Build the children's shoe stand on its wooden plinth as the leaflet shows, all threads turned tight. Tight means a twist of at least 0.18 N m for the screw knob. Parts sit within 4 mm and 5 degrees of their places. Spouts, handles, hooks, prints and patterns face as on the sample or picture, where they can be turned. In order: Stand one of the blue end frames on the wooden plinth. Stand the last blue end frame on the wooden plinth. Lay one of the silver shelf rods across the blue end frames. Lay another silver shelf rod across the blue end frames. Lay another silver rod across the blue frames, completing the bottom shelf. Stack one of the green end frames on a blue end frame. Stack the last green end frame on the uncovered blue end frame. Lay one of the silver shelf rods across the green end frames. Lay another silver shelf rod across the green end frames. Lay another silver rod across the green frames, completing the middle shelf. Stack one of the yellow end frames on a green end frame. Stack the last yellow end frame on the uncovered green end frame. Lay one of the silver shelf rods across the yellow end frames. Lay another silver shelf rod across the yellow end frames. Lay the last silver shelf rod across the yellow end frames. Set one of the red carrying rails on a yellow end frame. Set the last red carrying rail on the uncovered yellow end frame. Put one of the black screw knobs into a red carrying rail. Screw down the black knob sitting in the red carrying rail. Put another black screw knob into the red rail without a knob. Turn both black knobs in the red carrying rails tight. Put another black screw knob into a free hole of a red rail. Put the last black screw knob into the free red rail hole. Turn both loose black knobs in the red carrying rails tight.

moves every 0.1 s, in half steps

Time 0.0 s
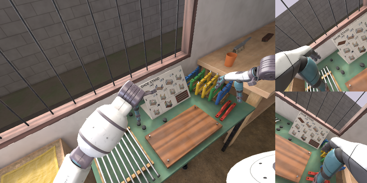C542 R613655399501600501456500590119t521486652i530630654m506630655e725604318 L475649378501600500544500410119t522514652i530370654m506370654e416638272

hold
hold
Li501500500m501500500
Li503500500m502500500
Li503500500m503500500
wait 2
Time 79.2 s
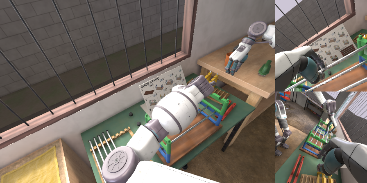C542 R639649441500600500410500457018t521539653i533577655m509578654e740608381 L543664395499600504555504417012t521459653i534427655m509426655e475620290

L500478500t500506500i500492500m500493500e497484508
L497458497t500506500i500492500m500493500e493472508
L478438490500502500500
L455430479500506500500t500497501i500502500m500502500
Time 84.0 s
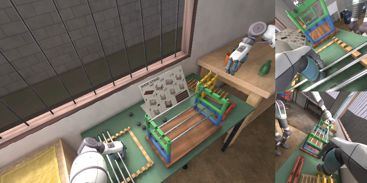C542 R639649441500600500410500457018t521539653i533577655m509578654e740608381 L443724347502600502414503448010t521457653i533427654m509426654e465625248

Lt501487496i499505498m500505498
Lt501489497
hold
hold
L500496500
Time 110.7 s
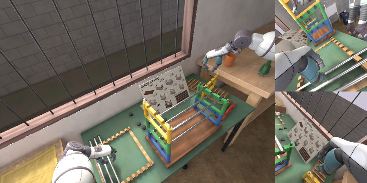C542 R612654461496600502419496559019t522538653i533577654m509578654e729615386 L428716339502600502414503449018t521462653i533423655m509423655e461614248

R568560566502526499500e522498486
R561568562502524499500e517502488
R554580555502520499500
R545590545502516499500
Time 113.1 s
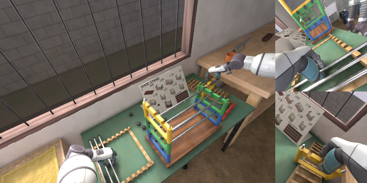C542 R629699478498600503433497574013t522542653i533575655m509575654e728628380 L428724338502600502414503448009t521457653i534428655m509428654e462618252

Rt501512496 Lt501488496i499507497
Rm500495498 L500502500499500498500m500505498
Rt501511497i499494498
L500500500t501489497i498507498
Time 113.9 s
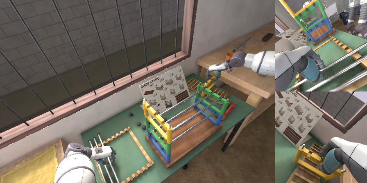C542 R628692478498600503433496574012t522542653i534575654m509575654e729626380 L428718339503600501415503448008t521457653i534429655m509428654e461616250

R496400491500494500500e519456509 L499402498500490500500e478444446
R493392479500484500500 L501390497500480500500e478436433
R486398465500472500500 L501390497500472500500e482438427
R482414456498464501500 L501400497499466498500e489446428
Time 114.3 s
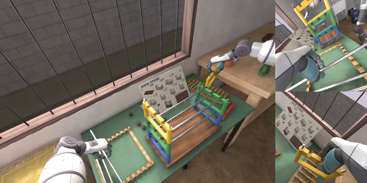C542 R626671472497600504423496564012t522542653i534575654m509575654e734617382 L428696339501600501424502435008t521457653i534429655m509428654e457604237

R478428453498460501500 L500406500501462497500e493452431
R475438450498460501500 L500408500502462499500e496454434
R473442446498460501500 L502410499502462499500e499456436
R473446442498460501500 L502410499502462499500e501456440
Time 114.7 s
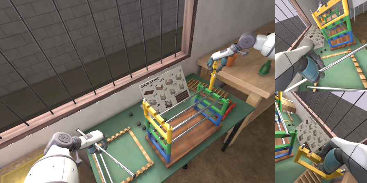C542 R621658461497600503408496540012t522542653i533575654m509575654e735612383 L428677339501600502445503417008t521457653i534429655m509428654e456594223

R473450440497460499500 L504412498502462499500
R471454436497460499500 L504412500500462500500
R469450437498458501500 L505408502500462500500
R472452438498458501500 L511410499502462499500
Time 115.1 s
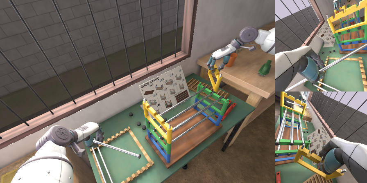C542 R615648448496600501401496512012t522542653i534575654m509575654e734611385 L429658339500600503470503405008t521457653i534429655m509428654e457586212

R471454436497460499500 L514414498502460499500
R469454437497460499500 L519412498502460499500
R469452437498460501500 L522412499500462500500
R469454437498460501500 L529416500500462500500t502488497m499505498
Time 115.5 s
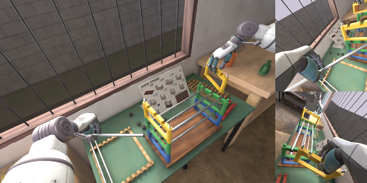C542 R609638435496600500401496484012t522542653i533575654m509575654e729611388 L432640339499600504498504400008t521457653i534429655m509428654e460581203

R469452437498460501500 L536418501500462500500
R467452434497458499500 L546424499500462500500
R466450430497460499500 L556432497499462498500
R462456423497468499500e460496523 L563448498501464497500
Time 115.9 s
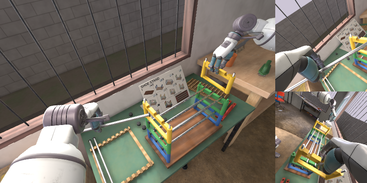C542 R602629421497600499410497457012t522542653i533575654m509575654e721611392 L443624339499600504525504403008t521457653i534429655m509428654e461577198

R462464423498476501500 L567462498502466499500
R473486442500486500500 L573474497500470500500
R484512465 L580480496500472500500
R494516487 L590482499500476500500
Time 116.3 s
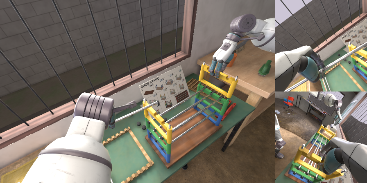C542 R597627410497600499414497449012t522542653i533575654m509575654e717612395 L458619338498600504545505411008t521457653i534429655m509428654e462576197

L596482498497482499500e492490517
R500500500498500501500 L581484498497490499500
R500500500 L556488498
L528496498499498498500
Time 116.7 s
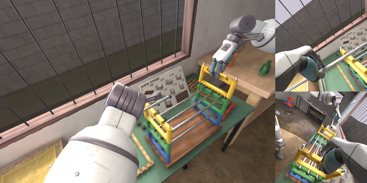C542 R597628410497600498414496449012t522542653i533575654m509575654e717612394 L474616338498600504551504414008t521457653i534429655m509428654e460575200

hold
hold
hold
R502504499
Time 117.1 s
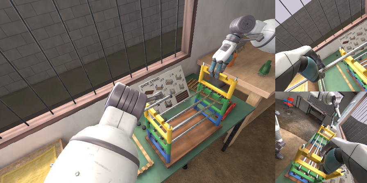C542 R597628410497600498414496449012t522542653i533575654m509575654e717612394 L474616338498600503552504414008t521457653i534429655m509428654e460575200

R502510499
R500512500
R500512500
R500510500502500499500
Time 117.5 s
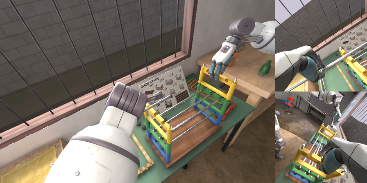C542 R597630410497600498414497450012t522542653i533575654m509575654e718613394 L474616338499600503552504414008t521457653i534429655m509428654e460575201

R500512500
R500512500
R502512499
hold
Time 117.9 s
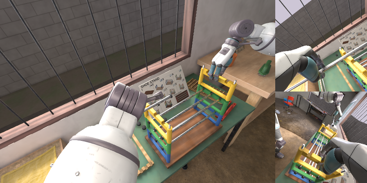C542 R597633410498600499414497449012t522542653i533575654m509575654e718614393 L474616338499600503552504414008t521457653i534429655m509428654e460575201

R500502500
hold
hold
R500506500
R500512500
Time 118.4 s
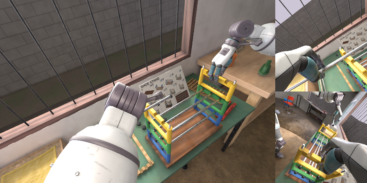C542 R597633410498600499414497449012t522542653i533575654m509575654e718614393 L474616338499600503552504414008t521457653i534429655m509428654e460575201

R500514500
R500514500
R500514500
R500512500
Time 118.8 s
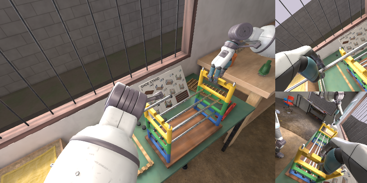C542 R597636410497600499414497449012t522542653i533575654m509575654e718615393 L474616338499600503552504414008t521457653i534429655m509428654e460575201

R500508500
hold
hold
R499504503t502508498i500496499m499496499 L517500514
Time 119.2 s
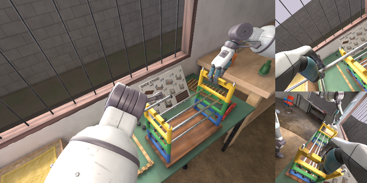C542 R597636410497600499414497450012t522542653i533575654m509575654e719615392 L474616338499600503552504414008t521457653i534429655m509428654e460575201

R499502503t501503500i500499500m500499500 L537500532
R501502502t500499500i500501500m500501500 L559502552t503488496i499506498
R501502502 L575502567
Ri500501500m500501500 L584502574
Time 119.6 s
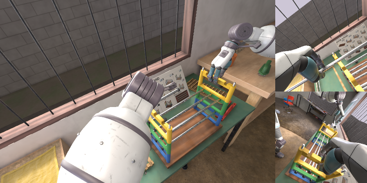C542 R597636410498600499414497449015t522541653i534576654m509577654e718615393 L487617349499600503552503414008t522456653i534429655m509428654e456576214

R500498500t500499500i500501500m500501500 L587502575e483500622
R500480500t500497500i500503500m500503500 L589502574501498502500e489496630
R501460502t500492500i500507500m500507500 L589502574e497498633
R510450507i500505500m500505500 L589504574e504502634
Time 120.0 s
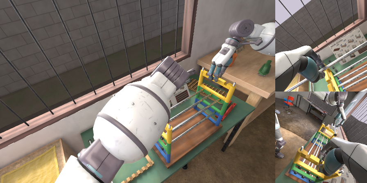C542 R597631410498600499414497449025t522536653i534581654m509582654e718614393 L506617364498600503552504415008t522456653i534429655m509428654e454576241

R520446515t500501500i500498500m500498500 L587502575500500500500e512500633
R546458534500502500500t500507500i500497500m500496500 L589506574e519500632
R570468552500504500500t500502500i500499500m500499500 L589506574e528500628
R585482560499506498500t500501500i500498500m500498500 L589508574501500502500e533502626
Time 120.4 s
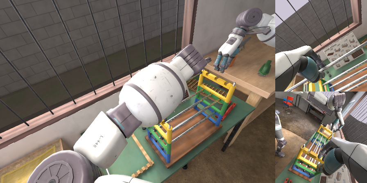C542 R608622418498600499413497451021t522538653i534580655m509580654e723609393 L524619380498600503553503415008t522456653i534429655m509428654e458576269

R588490563501506497500 L589510574e541504622
R589496565501506497500 L583518570e545508613
R587494566501506497500 L575524563e545510598
R584496563501506497500 L553530544
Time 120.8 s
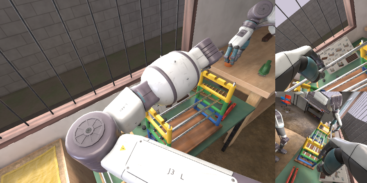C542 R627621432499600499411499455019t522538653i534577655m509578654e733603388 L541623394497600503553504415008t522456653i534429655m509428654e466577292

R579498558503506497500 L528534522
R562494544 L508520507
R542496529e515484493
R519498513
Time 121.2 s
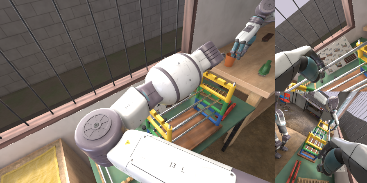C542 R639620440500600500410500457019t522538653i534577655m509578654e738600385 L543626396497600503553504415008t522456653i534429655m509428654e469580297

R507500506
hold
hold
L500508500
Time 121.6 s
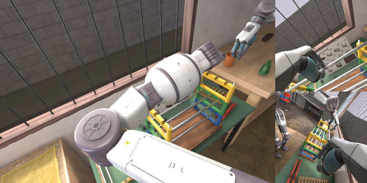C542 R639620441500600501410500457019t522538653i534577655m509578654e738599385 L543627396498600504553504415008t522456653i534429655m509428654e469580297

L502516499
L501522497
L500520500499502498500
L500518500
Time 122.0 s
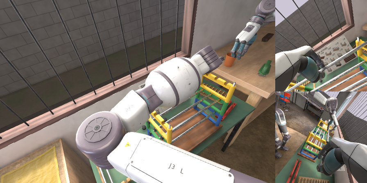C542 R639620441500600501410500457019t522538653i534577655m509578654e738599385 L543631396498600503552503415008t522456653i534429655m509428654e469583297

L500516500
L500514500
L500514500e502500499
hold
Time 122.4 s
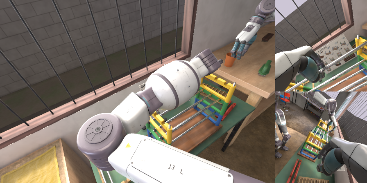C542 R639620441500600501410500457019t522538653i534577655m509578654e738599385 L543634396498600503552503415008t522456653i534429655m509428654e469584296

hold
hold
hold
L500504500t501491498i499505499m500503499
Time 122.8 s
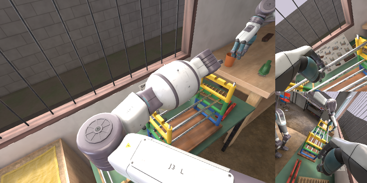C542 R639620441500600501410500457019t522538653i534577655m509578654e738599385 L543634396498600503552503415008t522456653i534428655m509428654e469584296

L500508500t500497499i500502499m500501499
Lt500501500i500500499m500499500
L500502500i500499500
Lm500499500
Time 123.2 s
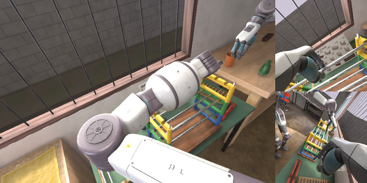C542 R639620441500600501410500457019t522538653i534577655m509578654e738599385 L543635396498600503552503415011t521458653i534427655m509427654e469584296

L500498500t500501500i500499500m500499500
L499478498t500503500i500497500m500497500
L497454497t500507500i500492500m500494500
L477432488i500492500m500493500
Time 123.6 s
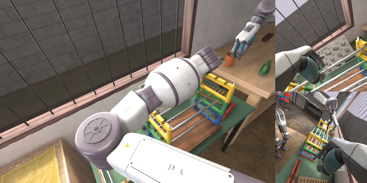C542 R639620441500600501410500457019t522538653i534577655m509578654e738599385 L543629395498600503552504415021t521463653i534422655m509422654e469582296

L454424477498504501500t500499500i500499500m500499500e475456454
R499500498 L429434464500508500500t500497500m500502500e462460423
L411450455500512500500e457474397
L400468449500516500500e456490379
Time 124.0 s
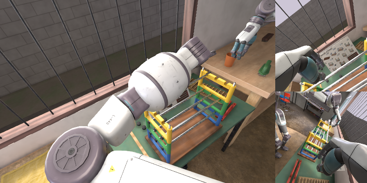C542 R639620441500600501410500457019t522538653i534577655m509578654e738599385 L527616388498600503546504411019t521461653i534422655m509422654e462575281

L395474449500518500500e461496371
L395486449499522498500e468502367
L397488448499526498500e479502367
L397492448500528500500e485504371
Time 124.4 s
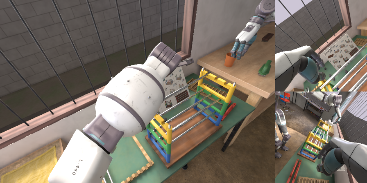C542 R639620441500600501410500457019t522538653i534577655m509578654e738599385 L505613377498600503530504405019t521461653i534422655m509423654e455575254

L394496447500528500500e493504378
L394502447499530498500e499506388
L395498449500530500500e504502397
L395500449500528500500e508502411
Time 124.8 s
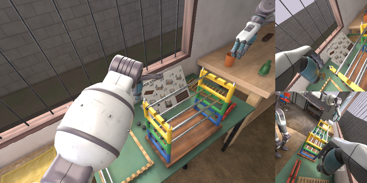C542 R639620440500600501410500457019t522538653i534577655m509578654e738599385 L483613366499600504509504401018t521461653i534422655m509423654e454576230

L395504449499528498500e508504422
L395498449500530500500
L396508446500530500500
L397512448500530500500
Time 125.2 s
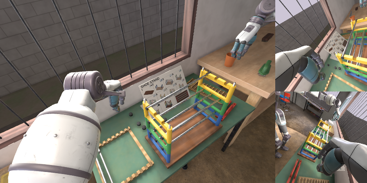C542 R639620441500600501410500457019t522538653i534577655m509578654e738599385 L461614355500600504488504401018t521461653i534422655m509423654e456577216

L396520451500530500500
L399532452498530501500
L403542452498528501500
L411556455498528501500e500508500
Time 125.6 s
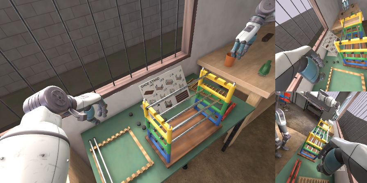C542 R639620441500600501410500457019t522538653i534577655m509578654e738599385 L440621344501600504468504405018t521461653i534422655m509423654e457579211

L418570461498530501500e498510510
L430584466498530501500e496516520
L440594470498530501500
L452602476500530500500
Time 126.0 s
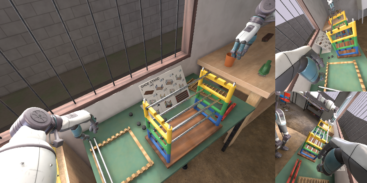C542 R639620441500600501410501457019t522538653i534577655m509578654e738599385 L426639337502600503448503415018t521461653i534422655m509423654e457582214

L464608484500530500500
L475614489498528501500
L483614492499528503500e497534546
L491614495499530503500e498534549
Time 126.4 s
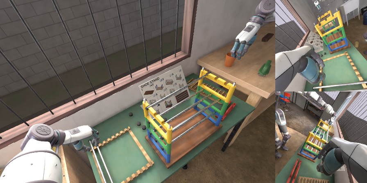C542 R639620441500600501410501457019t522538653i534577655m509578654e738599385 L421663334502600502431503428018t521461653i534422655m509423654e456590222

L495614498499528503500e500540553
L500618500498526501500e502548556
L500616500498524501500e505548555
L501616502500520500500e508550556
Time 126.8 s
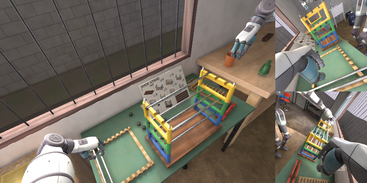C542 R639620441500600501410501457019t522538653i534577655m509578654e738599385 L421688334503600501419503442018t521461653i534422655m509423654e456599234

L500614500500514500500e511552552
L500612500499510503500e514552551
L500606500499508503500e515552548
L500584500e515542537
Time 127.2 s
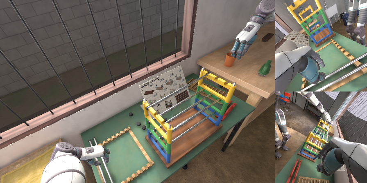C542 R639620441500600501410501457019t522538653i534577655m509578654e738599385 L421710334503600501415503448018t521461653i534422655m509423654e459610245

L502562499e512530525
L498526501
L500508500
hold
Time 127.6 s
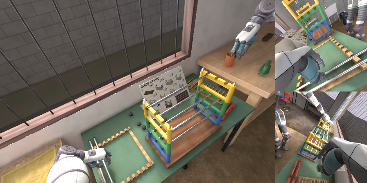C542 R639620440500600501410501457019t522538653i534577655m509578654e738599385 L421716333502600501415503448018t521461653i534422655m509423654e461615249

hold
L499508503
L500520504
L502526504500502500500
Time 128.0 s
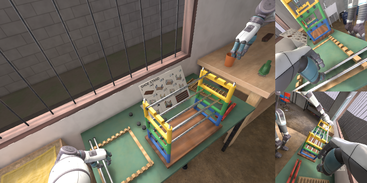C542 R639620440500600501410501457019t522538653i534577655m509578654e738599385 L421719334502600501415503448018t521461653i534422655m509423654e461616250

L501526502
L499526498
L500526500t500499500i500503499m500502500
L500518500t500496500i500507499m500505500
